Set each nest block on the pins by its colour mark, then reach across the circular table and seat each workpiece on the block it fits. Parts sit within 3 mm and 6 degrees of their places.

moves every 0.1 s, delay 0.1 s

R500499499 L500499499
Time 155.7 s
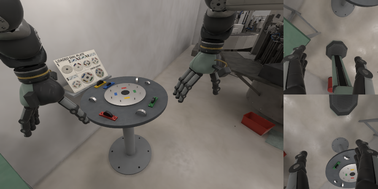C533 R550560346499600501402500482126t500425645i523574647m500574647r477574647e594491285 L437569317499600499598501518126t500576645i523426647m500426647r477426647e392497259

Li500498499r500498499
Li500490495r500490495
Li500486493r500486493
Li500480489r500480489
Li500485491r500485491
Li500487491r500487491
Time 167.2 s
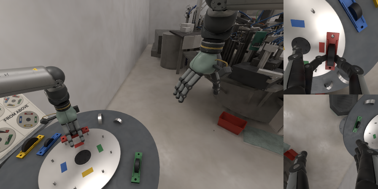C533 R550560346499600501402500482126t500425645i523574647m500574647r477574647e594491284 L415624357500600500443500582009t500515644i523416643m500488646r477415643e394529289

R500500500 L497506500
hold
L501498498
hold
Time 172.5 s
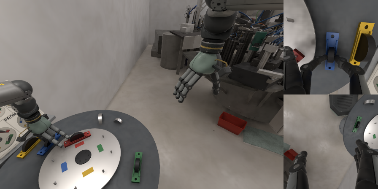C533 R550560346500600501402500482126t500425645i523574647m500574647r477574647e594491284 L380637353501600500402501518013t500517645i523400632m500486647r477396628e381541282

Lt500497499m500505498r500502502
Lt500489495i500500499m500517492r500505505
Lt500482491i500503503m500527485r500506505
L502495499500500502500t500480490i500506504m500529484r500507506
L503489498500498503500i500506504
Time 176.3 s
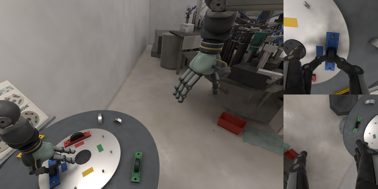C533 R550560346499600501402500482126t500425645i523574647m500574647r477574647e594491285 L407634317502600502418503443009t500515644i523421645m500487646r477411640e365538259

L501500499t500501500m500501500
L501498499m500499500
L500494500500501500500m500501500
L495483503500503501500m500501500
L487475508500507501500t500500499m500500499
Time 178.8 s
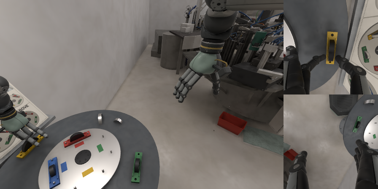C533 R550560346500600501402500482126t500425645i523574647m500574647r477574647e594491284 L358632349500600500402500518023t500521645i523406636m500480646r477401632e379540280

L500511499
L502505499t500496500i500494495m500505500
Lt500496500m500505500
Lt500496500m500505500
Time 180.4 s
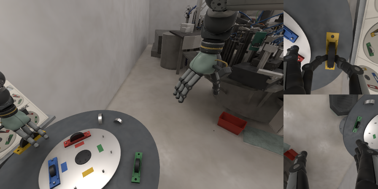C533 R550560346500600501402500482126t500425645i523574647m500574647r477574647e594491284 L372620343500600501406500533010t500515644i523413641m500488646r477411640e373531269

L554497476499512500500e497493491
L554498476499512499500i500506503r500500499e499495495
L553498476500512499500i500505502r500501500e500496498
L553498476500511499500r500502501e502496501
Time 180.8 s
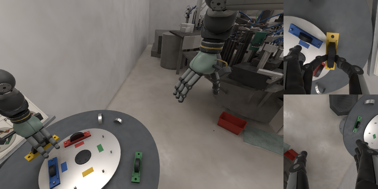C533 R550560346500600500402500482126t500425645i523574647m500574647r477574647e594490284 L395619333500600500414500550010t500515644i523419644m500488646r477415642e372528264

L553498476500511499500r500505502e506496506
L554498476500512500500e509495509
L553498476499512500500e511495513
L554498476499512499500r500503501e514494516
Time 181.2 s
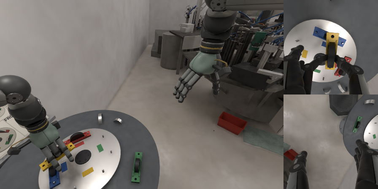C533 R550559346500600501402500482126t500425645i523574647m500574647r477574647e594490284 L418619323499600501424499564010t500515644i523422645m500488646r477420644e375526267

L554499476499512499500e516493518
L552501476500512499500e520494520
L545506479500510499500e520497521
L536510483500509499500e519501520
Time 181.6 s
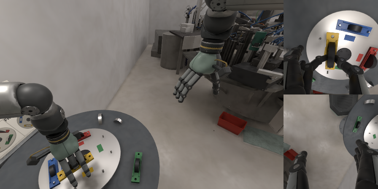C533 R550560346500600501402500482126t500425645i523574647m500574647r477574647e594490284 L440620312500600500436500577010t500515644i523422645m500488646r477422645e383523276

L522513489500506500500
L510514495500504500500
L502509498
hold
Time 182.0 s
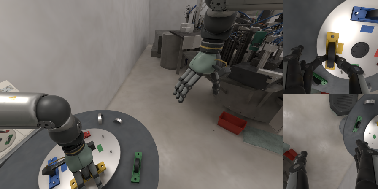C533 R550560346499600501402500482126t500425645i523574647m500574647r477574647e594491284 L448626309500600500443500582010t500515644i523422645m500488646r477422645e386525281

hold
hold
hold
L499500499499501499500
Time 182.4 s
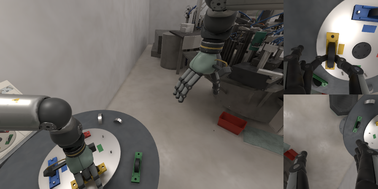C533 R550560346499600501402500482126t500425645i523574647m500574647r477574647e594491284 L448627309500600500443500582010t500515644i523422645m500488646r477422645e386526281

L497501498498501498500
L496502498498501499500
L498503498
L500504498
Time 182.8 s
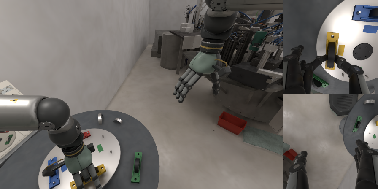C533 R550560346499600501402500482126t500425645i523574647m500574647r477574647e594491284 L447628308501600498444503583009t500515644i523422645m500488646r477422645e385527281

L501503499
L500503499
L500504499
L500504499
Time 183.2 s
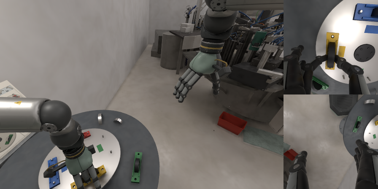C533 R550560346499600501402500482126t500425645i523574647m500574647r477574647e594491284 L447630308501600498444503583010t500515644i523422645m500488646r477422645e385529281

L500504499
L500503499
L500503499
L500502499
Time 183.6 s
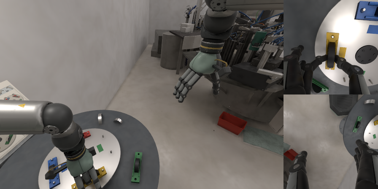C533 R550560346499600501402500482126t500425645i523574647m500574647r477574647e594491284 L447633308501600498444503583009t500515644i523422645m500488646r477422645e385530282

hold
hold
hold
R508499497e501498495 L500502499t500490496m500516493
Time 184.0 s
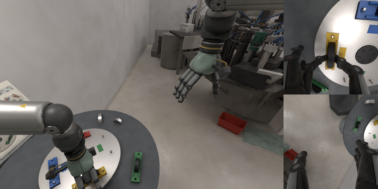C533 R550560346499600501402500482126t500425645i523574647m500574647r477574647e594491285 L447633309501600498444502583009t500515644i523422645m500488646r477422645e385530283

R517499494e504495488 L500501498t500501500m500501500
R527499490500500500500e508493480 L500498498m500500501
R534499488e510493476 L500493499499499500500m500501500
R539499487e510493474 L501481499m500501500
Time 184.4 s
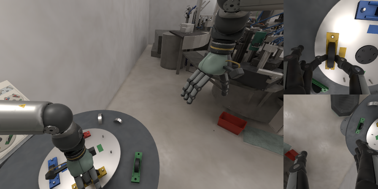C533 R561560343500600500402500482126t500425645i523574647m500574647r477574647e598488276 L447632308502600497444503583014t500517645i523422645m500486647r477422645e385529282

R540499487e508495476 L505472500500496500500t500500499i500498499m500500499r500498499
R534499488e507498483 L523478506501487500500t500504500m500496499
R525499491499500499500e506500491 L542489512500478501500i500493497m500494499r500493497
R514500496 L554500516499473501500i500485492m500495500r500488493
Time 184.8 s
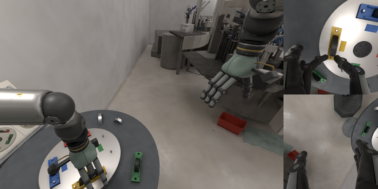C533 R575559339500600500402500482126t500425645i523574647m500574647r477574647e602487268 L457623312501600498430502571018t500519644i523420644m500483646r477420644e393525287

L558505518500470501500i500484490r500486492e552504534
L557506517501470500500i500487491r500487492e553506529
L553505515501472500500i500490492m500499500r500490494
L544504511501476500500i500493494r500491494
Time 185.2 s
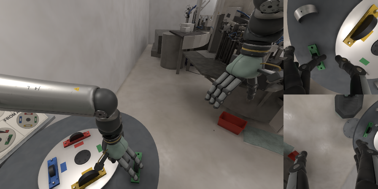C533 R576560338500600499402500482126t500425645i523574647m500574647r477574647e602487267 L483626320500600498405501530022t500521644i523402632m500481646r477402633e415527299

L537504509501480500500i500495496r500494495
L526503508501485500500
R499499499 L516502505500490500500i500498499
L508500502500495499500r500497497
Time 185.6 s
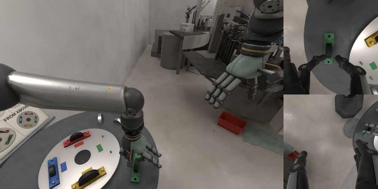C533 R576560338500600499402500482126t500425645i523574647m500574647r477574647e602487267 L493628323500600499401500511023t500521644i523397629m500480646r477400631e427531303

hold
hold
hold
hold
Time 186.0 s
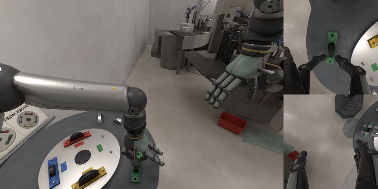C533 R576560338500600500402500482126t500425645i523574647m500574647r477574647e602487267 L494627323500600499400501509023t500521644i523397629m500480646r477399631e427531303

hold
hold
R499498498 L498500499
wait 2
Lt500501500
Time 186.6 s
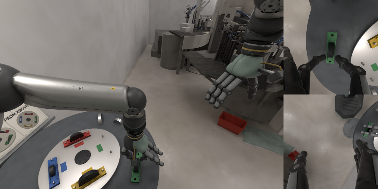C533 R576560338500600499402500482126t500425645i523574647m500574647r477574647e602487267 L494628323500600499400501510023t500521644i523397629m500480646r477399631e427531303

hold
L499505499
L499515499501501501500
L499521499t500497500m500503500r500498498
L499520499501500500500t500496500m500504500e504509503
